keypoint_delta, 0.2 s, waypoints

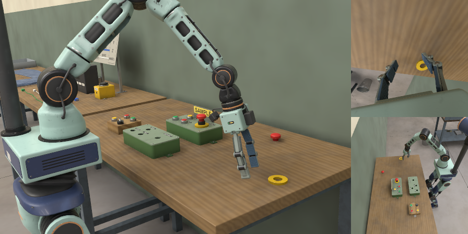R 191 466 1082, 22 97 -12, 46 1 89, 80. Base. Camera 522, -2 27 96, 100 7 0

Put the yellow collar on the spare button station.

R500500500501499501501499501 B500500500
